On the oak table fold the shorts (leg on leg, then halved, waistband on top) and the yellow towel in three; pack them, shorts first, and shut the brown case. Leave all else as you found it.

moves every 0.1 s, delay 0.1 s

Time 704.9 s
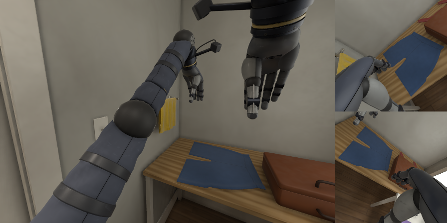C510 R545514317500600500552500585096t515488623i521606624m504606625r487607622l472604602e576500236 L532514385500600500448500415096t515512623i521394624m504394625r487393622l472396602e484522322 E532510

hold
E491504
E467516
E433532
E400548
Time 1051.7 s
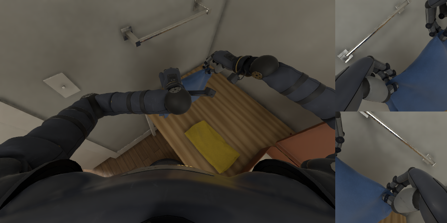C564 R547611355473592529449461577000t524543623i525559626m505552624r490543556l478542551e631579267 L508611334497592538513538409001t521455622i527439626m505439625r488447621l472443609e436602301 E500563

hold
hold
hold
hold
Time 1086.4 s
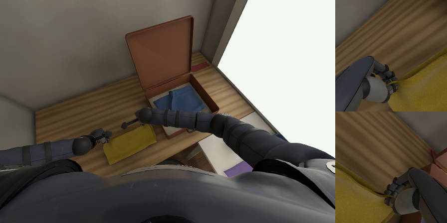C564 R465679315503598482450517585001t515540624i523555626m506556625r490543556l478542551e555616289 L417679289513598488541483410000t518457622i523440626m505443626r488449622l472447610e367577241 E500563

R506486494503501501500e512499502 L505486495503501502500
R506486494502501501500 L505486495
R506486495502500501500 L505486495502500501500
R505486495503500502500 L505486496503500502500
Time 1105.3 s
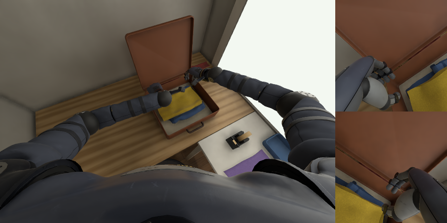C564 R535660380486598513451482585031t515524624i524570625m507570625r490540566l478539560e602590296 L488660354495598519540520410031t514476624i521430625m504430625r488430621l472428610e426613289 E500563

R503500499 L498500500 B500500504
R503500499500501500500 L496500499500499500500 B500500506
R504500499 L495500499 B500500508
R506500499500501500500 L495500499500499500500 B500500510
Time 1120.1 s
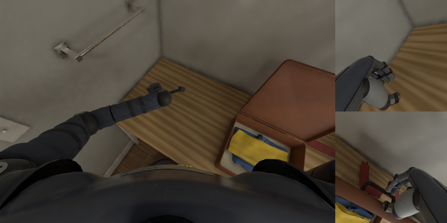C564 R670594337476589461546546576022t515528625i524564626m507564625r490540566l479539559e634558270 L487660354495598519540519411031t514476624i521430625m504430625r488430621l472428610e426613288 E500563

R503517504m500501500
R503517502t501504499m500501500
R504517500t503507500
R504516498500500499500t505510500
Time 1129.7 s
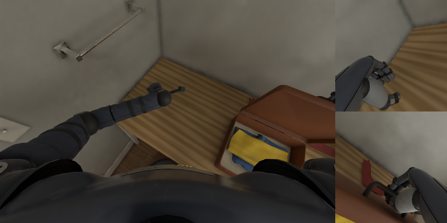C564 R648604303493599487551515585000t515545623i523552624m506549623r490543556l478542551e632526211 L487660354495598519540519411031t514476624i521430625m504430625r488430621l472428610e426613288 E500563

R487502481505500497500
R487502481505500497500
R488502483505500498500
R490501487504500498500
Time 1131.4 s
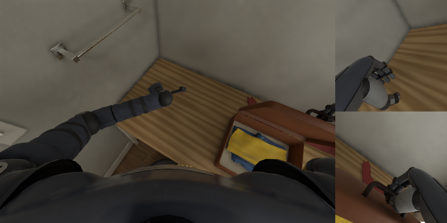C564 R640607294498600498550503586000t516545623i523553624m506549623r490543556l478542551e627522201 L489660354495598519539519410031t514476624i521430625m504430625r488430621l472428610e428613288 E500563

R497497507500498499500 L502499500500501500500 B500500488
R496497508500498500500 L502499499 B500500486
R495497510500498500500 L502500499 B500500485
R494497511500497500500 L503500500500501500500 B500500483
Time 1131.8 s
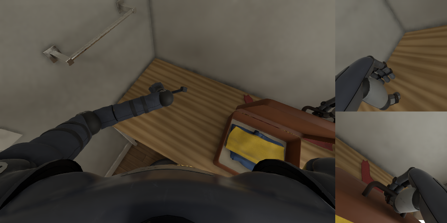C564 R638607298498600498548503588000t516545623i523553625m506549623r490543556l478542551e629524204 L490660354495598519539519410031t514476624i521430625m504430625r488430621l472428610e428613289 E500563

R492497512500497500500i498492497 L503500500 B500500483
R491497513500497499500e508511508 L502499499 B500500481
R490498515501496500500e508511510 L502499499 B500500480
R489498515501496500500 L502499499 B500500479
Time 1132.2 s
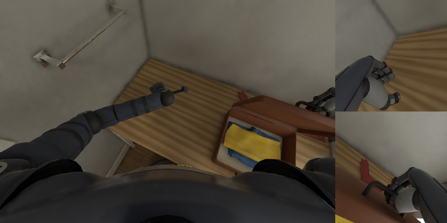C564 R634607304499600498543502590000t516545623i523554625m506550623r490543556l478542551e632528208 L492660354495598519538519409031t514476624i521430625m504430625r488430621l472428610e429613289 E500563

R489497516500496500500 L502499499 B500500479
R487497517500496500500 L502499499500501500500 B500500478
R487497518500496500500 B500500477
R486497518501496500500t501517492 L501500499 B500500476
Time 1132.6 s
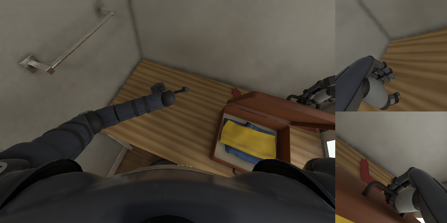C564 R629607312499600497538503593000t516545623i523554625m506550623r490543556l478542551e635532215 L493660354495598519537519409031t514476624i521430625m504430625r488430621l472428610e430613289 E500563

R485497518501496500500 L501499499 B500500476
R485497519500495500500 L501499499 B500500475
R484497519500495500500 B500500475
R483497519501495499500 L500500500 B500500475
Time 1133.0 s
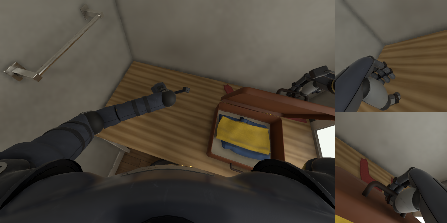C564 R622607320499600497531503595000t516545623i523554625m506550623r490543556l478542551e639537223 L493660354495598519537519409031t514476624i521430625m504430625r488430621l472428610e430613289 E500563

R482497519501495500500 B500500475
R481497519500495500500t500517492 L500499499 B500500475
R481497519500495500500 L500499499501501500500 B500500475
R481496519501495500500 B500500475
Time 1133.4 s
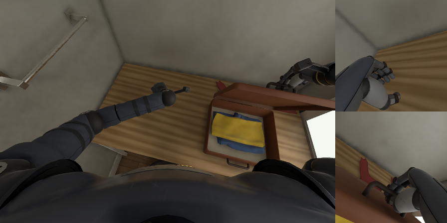C564 R614607329499600497524503597000t516545622i523554625m506550623r490543556l478542551e641545232 L493660355495598519536519409031t514476624i521430625m504430625r488430621l472428610e430613289 E500563

R481497518501495500500 L499500499500500500500 B500500475
R480497518501495500500 B500500476
R480497517500495500500 L499499498 B500500477
R480497517500495500500 L498499499 B500500477
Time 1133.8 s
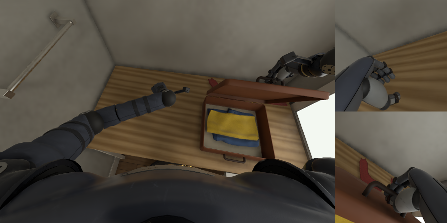C564 R606607337499600497517503598000t516545622i523554625m506550623r490543556l478542551e641553242 L493660355495598519536519409031t514476624i521430625m504430625r488430621l472428610e430613289 E500563

R480497516500495500500 B500500478
R480497515501495500500 L498500499 B500500479
R480497514501495500500 L498500499 B500500480
R480497513500496500500 L497499499500499500500 B500500480
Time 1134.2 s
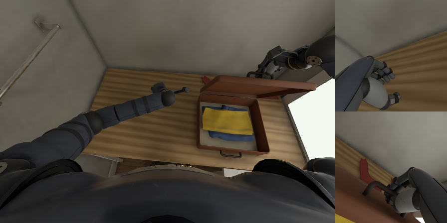C564 R598607344499600498510502599000t515545622i523554625m505550623r490543556l478542551e639560252 L493660355495598519536519409031t514476624i521430625m504430625r488430621l472428610e430613289 E500563

R480497512500496500500 L497499499 B500500482
R480497512501496500500 L497500499 B500500483
R480497511501496500500t502516492i499492497 L496500499 B500500484
R480497510500496500500 L496499499500499499500 B500500485
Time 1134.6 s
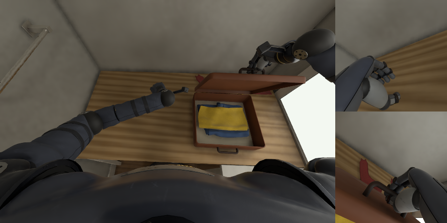C564 R591607349499600498505502600000t515546622i523554625m505550623r490543556l478542551e636565260 L491660355495598519537519409031t514476624i521430625m504430625r488430621l472428610e429613289 E500563

R482498508500496500500 L496499499 B500500487
R484498508500497500500 L496500499 B500500489
R485498507500497500500i498493498 L496500499 B500500490
R486498506500497500500 L496500499500499500500 B500500491
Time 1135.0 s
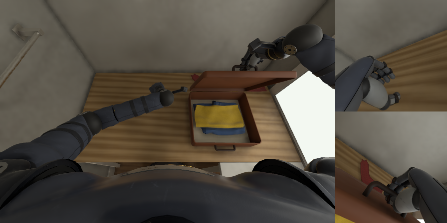C564 R584607353499600497500503600000t516546622i524554625m505550623r490543556l478542551e634568266 L490660355496598519538519410031t514476624i521430625m504430625r488430621l472428610e428613289 E500563

R488498505 L496500499 B500500492
R489498504501498500500i498492497 L496500499 B500500494
R490499503501498500500 L495499499 B500500496
R491499502500498500500 L494499499500499500500
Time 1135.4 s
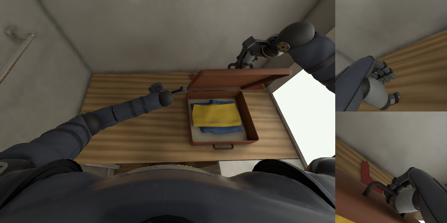C564 R581606355500600498498502600000t516546622i524554625m505549623r490543556l478542551e632570269 L489660354495598519539519410031t514476624i521430625m504430625r488430621l472428610e427613288 E500563

R492499501 L495500499
R493499501500498500500 L496500499
R494499501 L496500499500499500500
R496499500
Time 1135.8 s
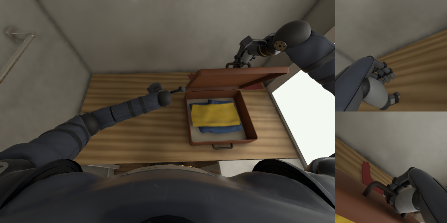C564 R579606356500600498496502600000t516546622i524554625m505549623r490543556l478542551e631571271 L487660354495598518540519410031t514476624i521430625m504430625r488430621l472428610e426613288 E500563

hold
Rt501516493
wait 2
R499500497501500500500
R499501493502500500500t501517492
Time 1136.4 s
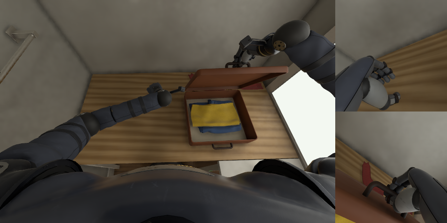C564 R579606356500600498496502600000t516546622i524554625m505549623r490543556l478542551e631571271 L487660354495598518541519411031t514476624i521430625m504430625r488430621l472428610e426613288 E500563

R499503487503500500500
R500504483504499500500
R500506479505499500500
R500508478506500500500
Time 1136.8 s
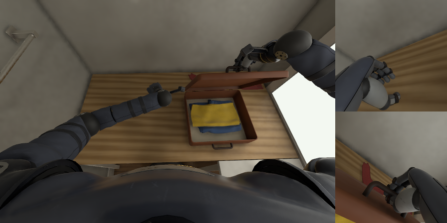C564 R579608350499600504496496600000t516546622i524554625m505549623r490543556l478542551e635569263 L487660354495598518541519411031t514476624i521430625m504430625r488430621l472428610e426613288 E500563

R500509477506500500500
R500509477506500500500
R499510478506500500500
R499510478506500500500
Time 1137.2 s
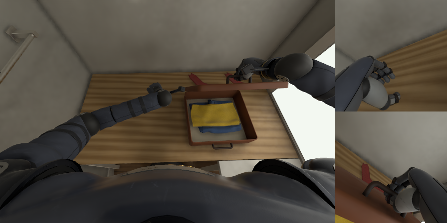C564 R580613341499599514496486599000t516546622i524554625m505549623r490543556l478542551e639564253 L487660354495598518541519411031t514476624i521430625m504430625r488430621l472428610e426613288 E500563

R499511478506500500500
R499512479506500500500
R499512479506500500500
R499512480506499500500
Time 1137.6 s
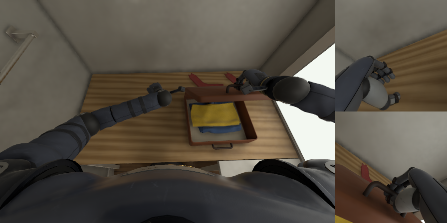C564 R580618333499597523496477597000t516546622i524554625m505549623r490543556l478542551e640558245 L487660354495598518541519411031t514476624i521430625m504430625r488430621l472428610e426613288 E500563

R499513480507499500500
R499514480507500500500
R499514481506500500500
R499514482506500500500i498493497
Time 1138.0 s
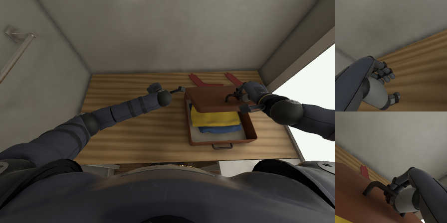C564 R581624325499595532496468595000t516546622i524554625m505549623r490543556l478542551e641554241 L487660354495598518541519411031t514476624i521430625m504430625r488430621l472428610e426613288 E500563

R499515482506500500500
R499516482507500500500
R499517483507500500500
R499517483506500500500
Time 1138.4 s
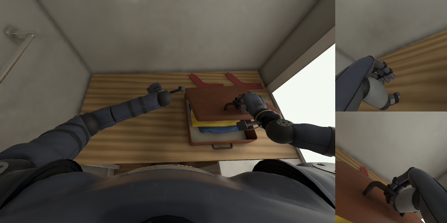C564 R581631318498591541496459591000t516546622i524554625m505549623r490543556l478542551e641554240 L487660354495598518541519411031t514476624i521430625m504430625r488430621l472428610e426613288 E500563

R499517484506500500500
R499518485507500500500
R500519485507500500500
R500519485506500500500
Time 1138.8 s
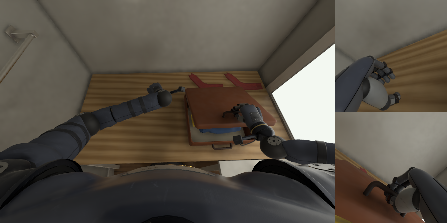C564 R581639312497587549496451587000t516546622i524554625m505549623r490543556l478542551e641560240 L487660354495598518541519411031t514476624i521430625m504430625r488430621l472428610e426613288 E500563

R500520487506500500500
R500520487507500499500
R500520488507501499500
R500520489507501500500
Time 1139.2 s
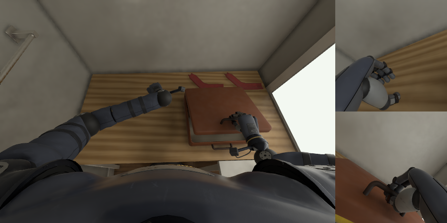C564 R581648307497582557496443582000t516546622i524554625m505549623r490543556l478542551e639568240 L487660354495598518541519411031t514476624i521430625m504430625r488430621l472428610e426613288 E500563

R500519490506500500500
R500517491505500500500
R500512493504500499500
R500507496
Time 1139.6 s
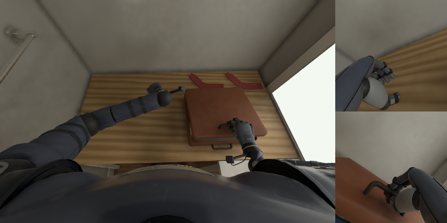C564 R581655304496578563496437578000t516546622i524554625m505549623r490543556l478542551e638576240 L487660354495598518541519411031t514476624i521430625m504430625r488430621l472428610e426613287 E500563

R500502497501501499500
R500500498
hold
R500499499
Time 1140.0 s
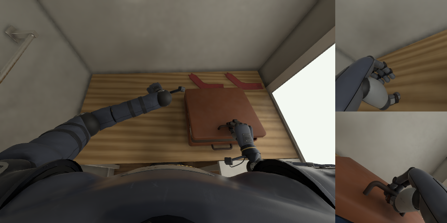C564 R581656304497577563497437577000t516546622i524554625m505549623r490543556l478542551e637577240 L487660354495598518541519411031t514476624i521430625m504430625r488430621l472428610e426613288 E500563

hold
R500501499501500500500
R500503498502500500500
R500505497
R500505497502501499500i498493498
R500505498
